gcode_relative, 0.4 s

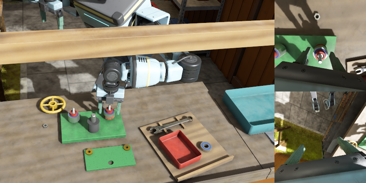R 347 -112 1124, 0 0 -100, 0 100 0, 110. L 441 351 927, 2 0 -100, -63 77 -1, 64. Base. Camera 1189 995 1848, -64 -44 -63, -62 78 10

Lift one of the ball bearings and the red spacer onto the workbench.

T2 G91 G1 X-0.3 Y0.2 Z-0.3 A0.1 B0.1 C0.0 S5.5
